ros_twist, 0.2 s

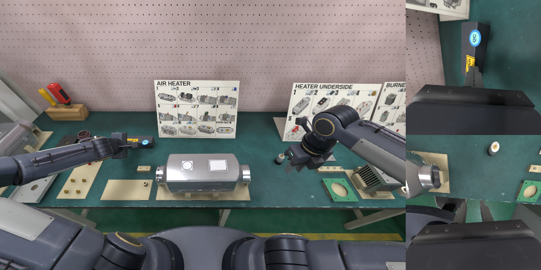R 320 -309 192, 0 0 -100, 17 -99 0, 30. L 535 359 61, 69 -1 -72, -72 0 -69, 0. Base. Head 0 49. Camera 50 1 677, 66 0 -75, 0 -100 0

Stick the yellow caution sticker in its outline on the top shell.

right_twist: {linear: {x: 0.002, y: -0.001, z: -0.001}, angular: {x: 0.00, y: 0.00, z: 0.00}}
right_gripper: {position: 0.030}
left_twist: {linear: {x: 0.017, y: 0.005, z: 0.034}, angular: {x: 0.01, y: 0.42, z: 0.04}}
left_gripper: {position: 0.000}
cmd_vel: {linear: {x: 0.000, y: 0.000}, angular: {z: 0.00}}
head: {pan: 0.00, tilt: 0.00}
